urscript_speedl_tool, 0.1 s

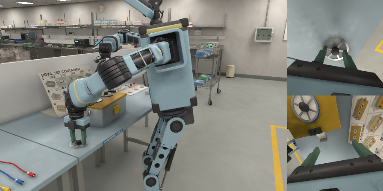R -256 308 1456, -1 100 0, -93 -1 36, 104. L -305 493 907, 0 100 0, 93 0 -36, 50. Base. Camera 510, 0 28 96, 100 -1 0

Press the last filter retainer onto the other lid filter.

speedl(in_tool([0.000, 0.000, 0.000, 0.00, 0.00, 0.00]), a=5) # right
rq_move(14) # right
speedl(in_tool([0.000, 0.000, 0.000, 0.00, 0.00, 0.00]), a=5) # left
rq_move(230) # left
set_base([0.000, 0.000, 0.00])
